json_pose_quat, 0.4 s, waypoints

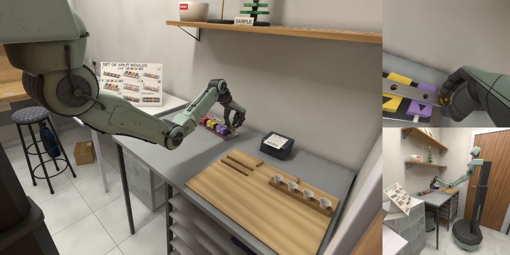R 830 -102 75, 0 0 -100, 83 -55 0, 24, tips 10 34 147, 33 72 149, 8 81 152, -13 51 67. Base. Camera -121 -475 594, 73 49 -48, 57 -82 3
{"arm": {"position": [0.830, -0.102, 0.075], "rotation": [0.001, 0.882, 0.472, 0.002], "gripper": 0.024, "thumb": [0.010, 0.034, 0.147], "index": [0.033, 0.072, 0.149], "middle": [0.008, 0.081, 0.152], "ring": [-0.013, 0.051, 0.067]}, "base": [0.000, 0.000, 0.000]}

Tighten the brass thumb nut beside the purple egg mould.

{"arm": {"position": [0.829, -0.102, 0.075], "rotation": [0.001, 0.882, 0.471, 0.002], "gripper": 0.037, "thumb": [0.019, 0.028, 0.149], "index": [0.031, 0.084, 0.150], "middle": [0.008, 0.085, 0.150], "ring": [-0.013, 0.049, 0.078]}}
